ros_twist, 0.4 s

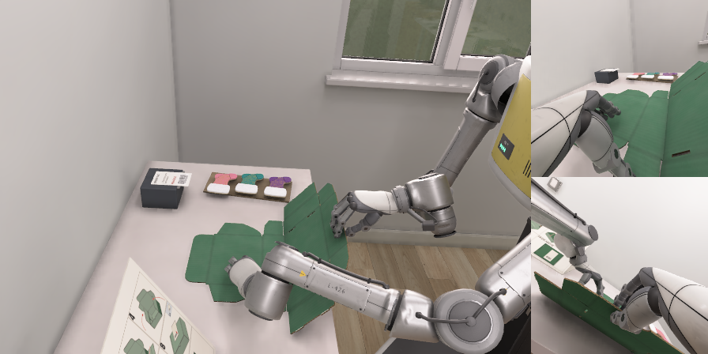R 512 61 956, 51 1 -86, 86 0 51, 0, tips 17 42 134, 24 56 135, 6 57 136, -12 56 132. L 703 115 831, -24 -46 -85, -69 70 -19, 104, tips 9 10 133, 24 -108 136, 6 -112 135, -11 -113 131. Base. Camera 721 858 1598, -2 -85 -53, -100 -1 6

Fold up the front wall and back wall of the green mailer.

right_twist: {linear: {x: 0.200, y: 0.001, z: 0.072}, angular: {x: 0.00, y: 0.72, z: -0.01}}
right_gripper: {position: 0.000}
right_thumb: {thumb_x: -0.002, thumb_y: -0.002, thumb_z: 0.000}
right_index: {index_x: 0.001, index_y: 0.003, index_z: 0.002}
right_middle: {middle_x: 0.000, middle_y: 0.000, middle_z: 0.000}
right_ring: {ring_x: -0.001, ring_y: -0.003, ring_z: -0.002}
left_twist: {linear: {x: 0.000, y: 0.001, z: 0.000}, angular: {x: 0.00, y: 0.00, z: 0.00}}
left_gripper: {position: 0.104}
left_thumb: {thumb_x: 0.000, thumb_y: 0.000, thumb_z: 0.000}
left_index: {index_x: 0.000, index_y: 0.000, index_z: 0.000}
left_middle: {middle_x: 0.000, middle_y: 0.000, middle_z: 0.000}
left_ring: {ring_x: 0.000, ring_y: 0.000, ring_z: 0.000}
cmd_vel: {linear: {x: 0.000, y: 0.000}, angular: {z: 0.000}}
